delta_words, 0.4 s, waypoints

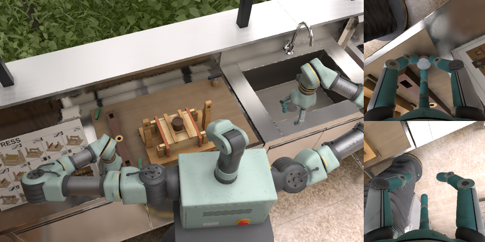R 445 1043 761, 0 100 0, 86 0 -51, 59, tips 0 -38 146, 32 18 146, -33 19 146. L -291 1317 635, -1 100 0, -94 -1 -35, 26, tips 0 19 147, 19 -11 147, -18 -11 147. Base. Camera 1352, 0 82 57, 100 0 0

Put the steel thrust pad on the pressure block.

R near 1 close 1t500501500i499499500m500500500 L right 23 up 86 away 16 cw 7 close 15t500493498i493504497m507506497 B500500500
